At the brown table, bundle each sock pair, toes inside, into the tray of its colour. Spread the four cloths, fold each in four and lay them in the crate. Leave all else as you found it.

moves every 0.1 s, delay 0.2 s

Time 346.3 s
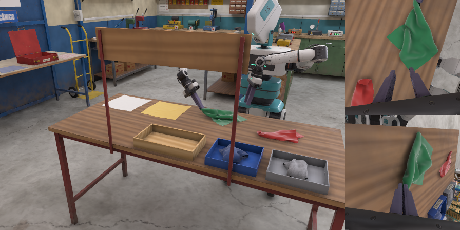C523 R550667673549574454548433443003e532599775 L615648648479598500501500600040e696566620

R509500484500496500500e496500481 L499500500 B500500477
R510500483500496500500 L499500500 B500500477
R510500482500496500500 B500500477
R510500482500495500500 B500500477
R510500482500495500500 B500500477
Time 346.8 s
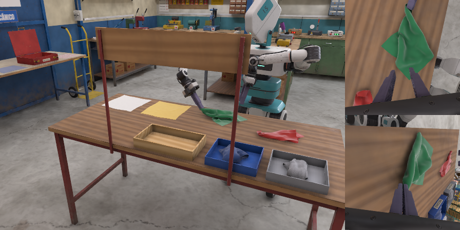C523 R549667674549574454548433443003e533599776 L607648653480598502510500599040e685566618

R510500482500496500500 B500500477
R510500483500496501500 B500500478
R510500483500496501500 B500500479
R509500482499496500500 L501500499 B500500481
R509500483499496500500 L502500499 B500500482
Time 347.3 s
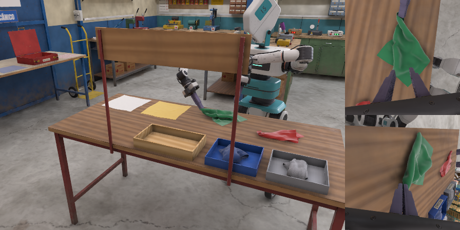C523 R549667674549574454548433443003e534601776 L600648659480598504519500598040e675566617

R509500485500496500500e498497480 L502500499 B500500483
R508500486500496500500e499498483 L501500499 B500500484
R507499487500497500500e499502483 L501500498500499500500 B500500486
R507501489500497500500e499500485 L502500498 B500500488
R506500489500498500500e499500486 L502500498 B500500490
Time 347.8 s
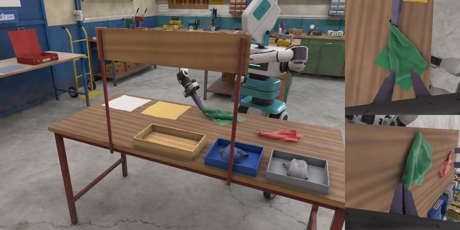C523 R550666673549574454548433444003e536601774 L595648663480598505526500597040e668566616

R506499490500498500500 L502500498500499500500 B500500492
R505500492500498500500 L502500498 B500500494
R504501494500498500500 L502500498 B500500496
R502500495 L502500498500499500500 B500500498
R502500496500499500500 L502500498
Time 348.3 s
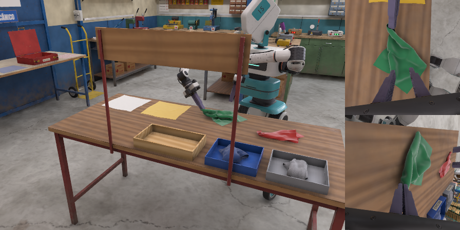C523 R551667671550574455549433444003e537602772 L594648664480598505527500596040e665566615

R502500497 L502500498500499500500
R501500498
L501500499
R501500499 Le500496501
hold
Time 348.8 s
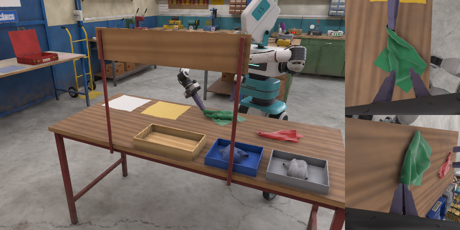C523 R552667669551574456550433445003e537602770 L594648664480598505526500596040e666566615

R500500500
hold
hold
R500500500 L500500499
L498501496500500499500
L496501491500500498500
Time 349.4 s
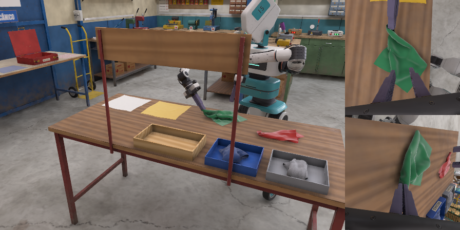C523 R552667669551574456550433445003e537602770 L595648663480598505526500596040e666565615

L494503486500499497500
L492504482500499496500
L491506480499499495500
L489508478499498495500
L489510478499498494500
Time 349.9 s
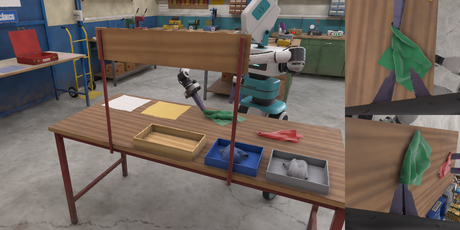C523 R552667669551574456550433445003e537602770 L592649658485599505525499597040e664568615

L490512479500499494500
L489512480500499495500e486507505
L489513481499498495500
L489514483499499496500
L490516484499499497500
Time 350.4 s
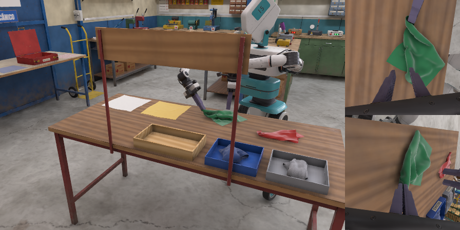C523 R552667669550574456550433445003e537602770 L586655646496600504523497597040e657573616

L490516486
L491515490
L493512493
L495509495
L497505498
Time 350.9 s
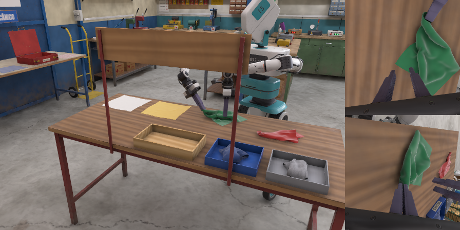C523 R552667669550574456550433445003e537602770 L580663638501600503521497598040e651579619

hold
hold
hold
L499502500
L498505500
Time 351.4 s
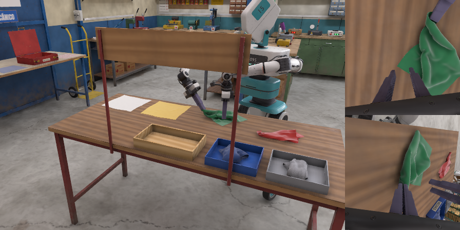C523 R552667669551574456550433445003e537602770 L579666637500600503521497598040e650581619

L497509500
L496512500500499500500
L497515500
L498517500e494506503
L499516500
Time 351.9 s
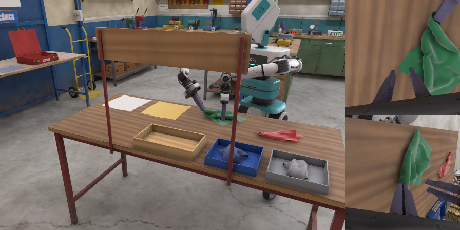C523 R552667669551574456550433445003e537602770 L577670637501600503520497598040e648583620

L500513500
L500510500
L500507500
L500504500
hold
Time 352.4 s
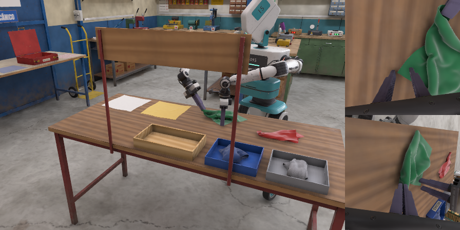C523 R552667669551574456550433445003e537602770 L577677637500600503520497598040e647587620

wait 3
L500501500
L500502500
L500502500
hold
L500501500
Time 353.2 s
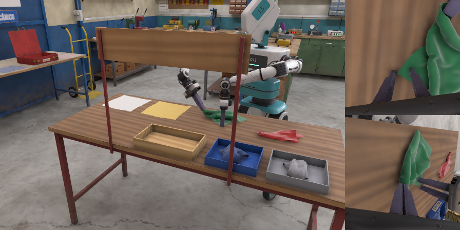C523 R552667669551574456550433445003e537602770 L577679637500600503520497598040e647587620

L500502501500499500492
L500501502
L500500504500500500486
L501500504
L501500504500500500479
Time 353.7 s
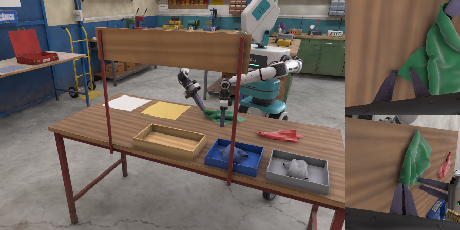C523 R552667669551574456550433445003e537602770 L577679637500600503519497598040e646588620

L501500503
L500501504500500500491
L500502504500500500491
L501503504500500500495
L502503504500500499495
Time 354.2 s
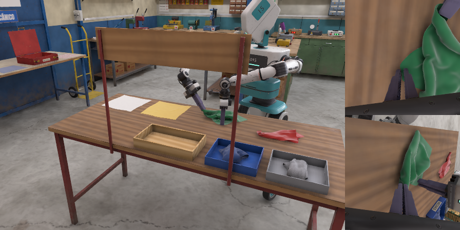C523 R552667669551574456550433445003e537602770 L577679640500600503519497598010e646587621

L502503503
hold
L501504502
hold
L501504501
hold
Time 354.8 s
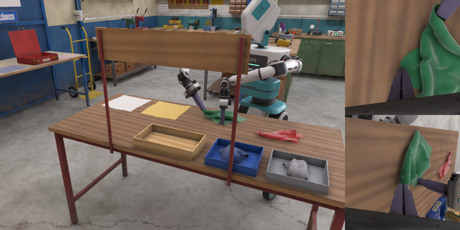C523 R552667669551574456550433445003e537602770 L578679641501600502519498598002e646587621

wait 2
R500497500500501500500 L502499500500502501500
R500493499500503500500 L502493500500504502500
R499489499500504500500 L502484497499505504500
R498486499500506500500 L503478496499507505500
R499484499501507500500 L503474494499509506500
R499482499501507500500 L503472494498510507500e520482491
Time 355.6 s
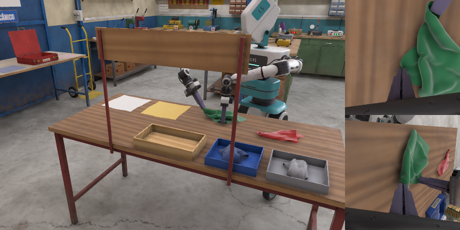C523 R551663669548574453547433442003e537601772 L578674640496600501525500597002e649585619

R498482498500508499500 L502472494497511507500
R498482498499508499500 L502474493497512507500
R498482497498507500500e501489509 L501477492497512508500e512495494
R497482496498507501500 L500478491496512508500e521490493
R495484496498507500500 L500479490496512508500
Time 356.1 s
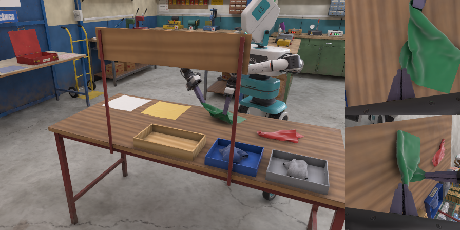C523 R550653668541574447537433436003e537596777 L580660637483598499545509589002e659577614

R494484495498507500500 L500480489496512508500
R494484494498507500500 L499481488496513508500
R493484493498507501500 L498480487496513508500
R492484493498507501500 L497480487496512508500
R492484493498507500500 L496481487496512508500
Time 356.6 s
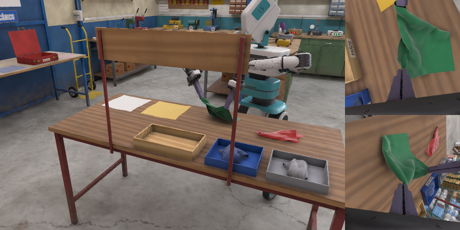C523 R548644665533572439529431434003e538591780 L579648631467594498562524575002e671574610

R491483492498507500500 L495481487495513508500
R491482492498507500500 L494480488495513508500e516499497
R491481492498507501500 L493479488495512508500
R490481492498508501500e501489499 L493478487494510508500
R489480490498509501500e502486500 L492478486492510508500
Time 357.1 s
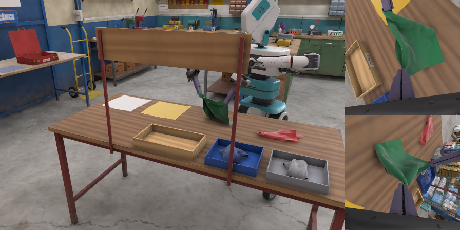C523 R543634661523570432521428433003e538588781 L577637624452588500573540555002e681574607

R489480489497510501500 L490477486491510509500
R488479489497510500500 L489477485491509509500
R487478488497509500500 L489477485491509508500
R485477486498509501500 L488477485490509508500
R484477486498510501500 L487477484491509509500e504498500
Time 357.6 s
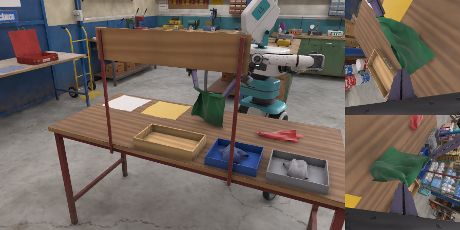C523 R536623655510566426510425434003e539582780 L571624616438579498574559534002e687574606

R484477486497510501500 L486476483491509509500e502499500
R483476485497510501500 L485476483491509509500
R485478486498509501500e503486487 L486479485492508508500
R486481488498508501500e504485490 L488481487493507506500
R489485491498506501500 L491485491494505505500
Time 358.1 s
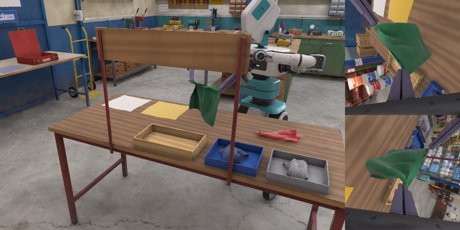C523 R528610647495563423499422437003e540575775 L563611607426567497567574509002e688575606

R492490494499504500500 L493490493496503504500
L497495496498502502500
L499499499
R500500500
hold
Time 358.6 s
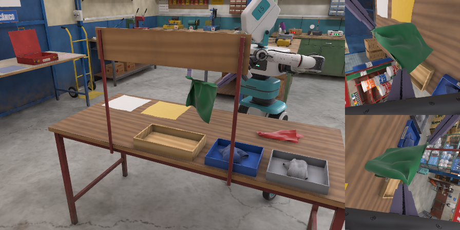C523 R523604644489562422495421439003e541571770 L559605603421562499562579499002e687576606

hold
hold
hold
hold
hold
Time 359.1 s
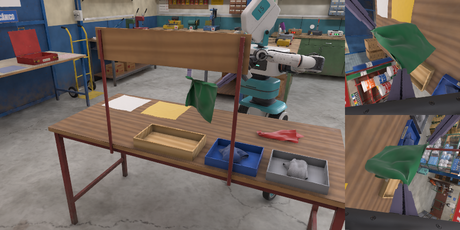C523 R523604644489562422495421439003e541571770 L559606603421562498562579499002e686576606

hold
hold
hold
hold
hold
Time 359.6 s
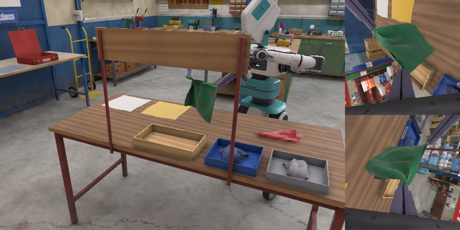C523 R523604644489562422495421439003e541571770 L559605603421562498562579499002e687576606

hold
hold
hold
hold
hold
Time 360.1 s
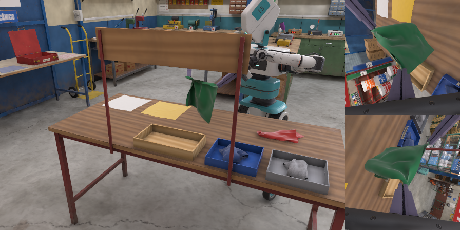C523 R523604644489562422495421439003e541571770 L559605603421562498562579499002e687576606

hold
hold
hold
hold
hold
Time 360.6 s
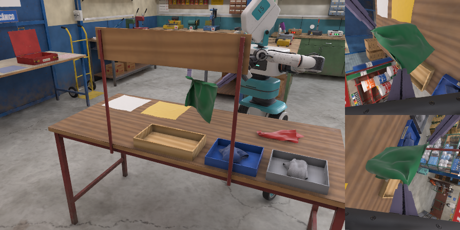C523 R523604644489562422495421439003e541571770 L559605603421562498562579499002e687576606

hold
hold
hold
hold
hold
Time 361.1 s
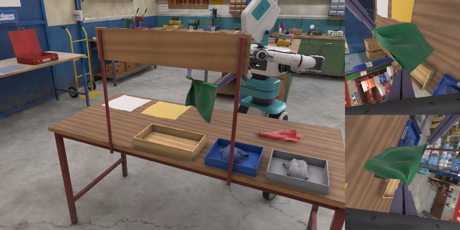C523 R523604644489562422495421439003e541571770 L559605603421562498562579499002e687576606

hold
hold
hold
hold
hold
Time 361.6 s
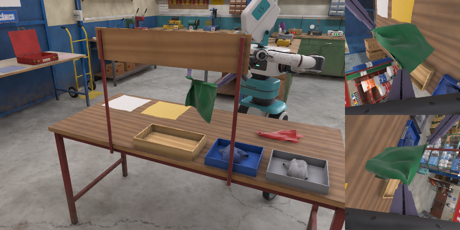C523 R523604644489562422495421439003e541571770 L559605603421562498562579499002e687576606

R499500500500499502500
R499500500500497504500 L499500499
R498501499501495506500
R497502498501494508500 L498501498499500500500
R498502498501492510500 L498501498
R497501498501491512500 L498502498
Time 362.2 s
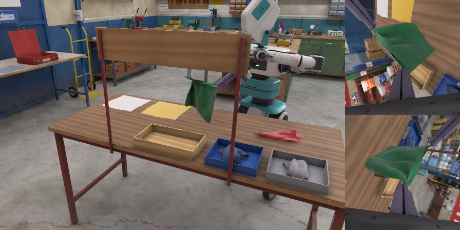C523 R523605643489561422502422438003e541571770 L559605603421562498562579499002e686576606

R497501498501491512500 L497501498499501500500
R497501498502491512500 L497501497
R497502498502490512500 L498501497
R497502497501490512500 L498501497499500500500
R497502498501491512500 L497501498
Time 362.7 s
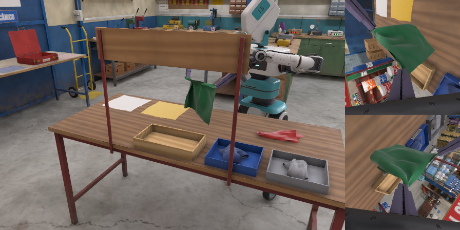C523 R522605642489561422529427438003e540573769 L557606602421562498562579497002e685577606

R497501498501491512500 L497502498
R497501498501491511500 L497501498499500500500
R497502497502490511500e500501496 L497501497499501500500
R497502497502490512500 L498501497499501500500
R498502498501491512500 L498501498
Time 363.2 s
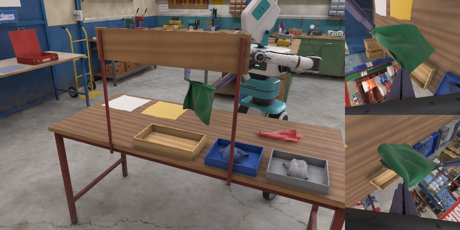C523 R520606641490561421555438445003e540575767 L556607601421562497562579496002e683577606

R497502498501491512500 L498501498499500500500
R496501498501491511500 L497501498
R497502498501491510500 L498502497
R498502498501493509500 L498501497499500500500
R498501499501495507500
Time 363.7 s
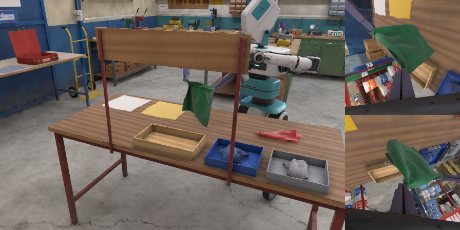C523 R518607639491561422577454455003e540577765 L554607599421562497562579494002e682578606

R499500500501496505500 L499501499
hold
hold
hold
hold
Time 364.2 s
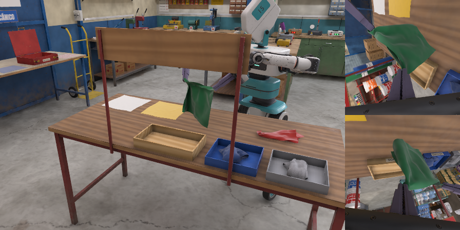C523 R518608639491562422586464462003e539578764 L554608599421561497562579493002e681578606

hold
R499500500
hold
R500500500
hold
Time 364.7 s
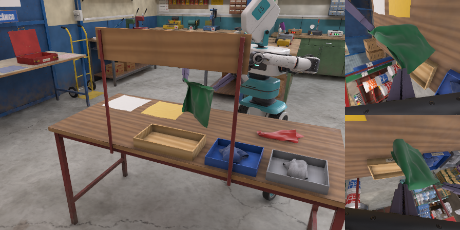C523 R518608639491562422585464462003e539578764 L554608599421561497562579493002e681578606

R501501501 L501501501
R502504502500499501500 L503504502500501500500
R504508505500498501500 L505507504501501500500
R507512507500498502500e499502510 L508511506
R509515509500497502500e499502512 L510515508501501500500
R512517511500496502500 L512517510502501500500
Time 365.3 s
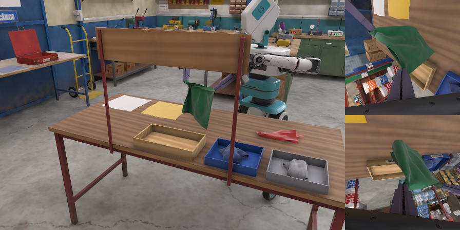C523 R519611640492562422587465464003e539579766 L555610600421561498561579494002e682579606

R513520512501496501500 L514519511502501499500
R513520513 L515519513502501499500e514504498
R514518514502499499500 L515518513502501498500e513501499
R515517514502499498500 L515517513502501498500
R515518514502499497500 L515518513502501498500
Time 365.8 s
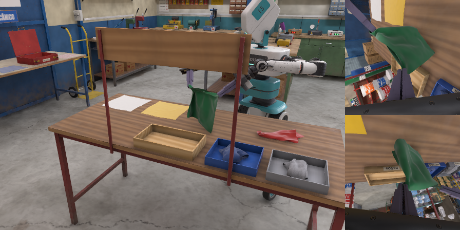C523 R526621646495562422589467468003e538581773 L563620606422562501562578495002e689582604

R515518515502499498500 L516518514502501498500
R515517515502499498500 L516517514502501498500
R515517515502499498500 L516517514502501498500
R515517514502499498500e501502510 L516518514502501498500
R515518514502499498500e501502510 L516518514501502498500
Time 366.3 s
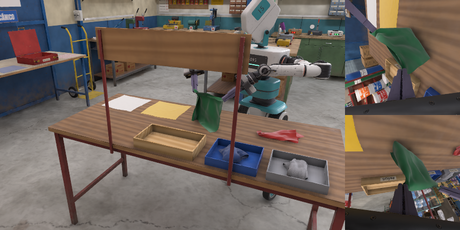C523 R535630654499565424588465469003e539584780 L571630614424565505565576497002e696585603

R515517514502499498500e501504510 L516517514501502498500
R515518515503499498500e502502509 L516518514502501497500
R515518514503500498500e501503508 L515518514502501497500e508503501
R514518514503500498500e501505508 L515518513502501497500
R515518514503500498500e501504507 L515517514502501497500
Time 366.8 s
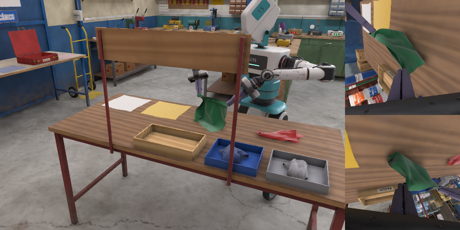C523 R544640662503567426587462469003e539586786 L580640622427568509568574498002e703588603

R515519514503500498500e501505508 L516519514502501497500
R514518514503499498500e501505507 L515518513501501497500
R515519514503499498500e501504506 L515519514501501497500
R515519514503500498500 L515519513502501497500
R515518514503500498500 L515518513502501497500
